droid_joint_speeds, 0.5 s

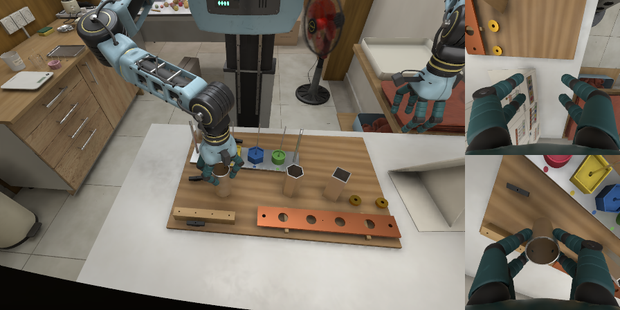R joints 72 15 -92 81 73 -81 -58, 469 -10 113, 0 0 -100, -59 81 0, 29, tips 19 -22 131, 19 23 131, -19 22 131, -19 -23 131. L joints 90 112 -101 126 -97 81 -159, 294 452 195, 0 0 -100, -100 -10 0, 55, tips 18 36 130, 19 -36 131, -19 -36 131, -19 36 131. Torso joints 785. Base. Camera 816 97 608, -63 -14 -76, -16 99 -4

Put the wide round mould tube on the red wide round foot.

[0.20, 0.28, 0.05, 0.59, 0.15, -0.19, 0.00, 0.87, 0.000, 0.000, 0.000, 0.000, 0.000, 0.000, 0.000, 0.000, 0.000, 0.000, 0.000, 0.000, 0.00, 0.00, 0.00, 0.00, 0.00, 0.01, 0.00, 0.50, 0.000, 0.000, 0.000, 0.000, 0.000, 0.000, 0.000, 0.000, 0.000, 0.000, 0.000, 0.000, -0.001, 0.000, 0.000, 0.000]
